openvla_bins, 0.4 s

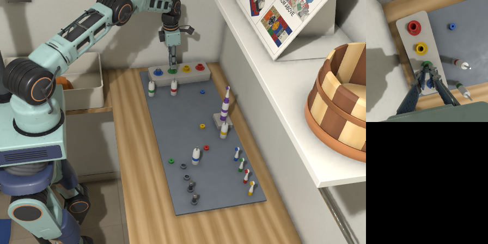R -45 -258 1772, 2 71 71, 23 68 -69, 13. Base. Camera 1132, 6 -72 -69

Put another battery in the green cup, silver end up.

128 131 131 128 128 128 16 128 128 128
